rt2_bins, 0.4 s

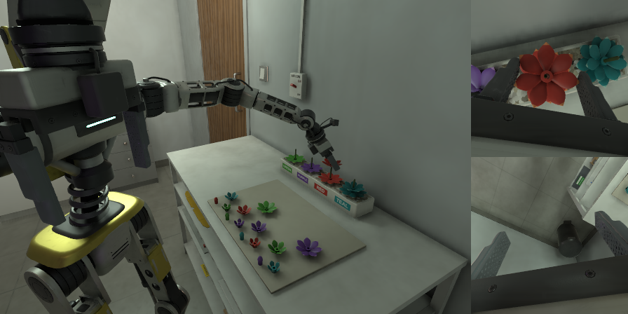R 349 -203 450, 0 0 -100, 0 100 0, 110. L 572 583 140, 50 21 -84, 39 -92 0, 73. Base. Camera 583 -373 583, -37 83 -41, 92 38 -5

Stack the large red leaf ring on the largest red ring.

0 128 128 128 128 128 128 0 128 128 120 129 130 128 98 128 128 128
